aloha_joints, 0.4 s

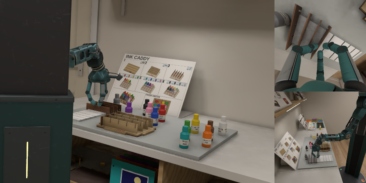R joints 38 19 79 -9 -59 -167, 446 -308 66, 0 0 -100, -65 76 0, 17, tips 0 -17 152, 15 8 152, -15 8 152. Torso joints 811. Base. Camera -1110 10 405, 94 -30 -17, -29 -95 7
[0.669, 0.335, 1.375, -0.149, -1.030, -2.914, 0.12, 0.000, -0.017, 0.152, 0.015, 0.008, 0.152, -0.015, 0.008, 0.152, 0.811, 0.000, 0.000, 0.000]

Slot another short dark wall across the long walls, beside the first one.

[0.667, 0.334, 1.320, -0.156, -0.974, -2.902, 0.00, 0.000, -0.009, 0.153, 0.009, 0.004, 0.152, -0.008, 0.004, 0.153, 0.811, 0.000, 0.000, 0.000]
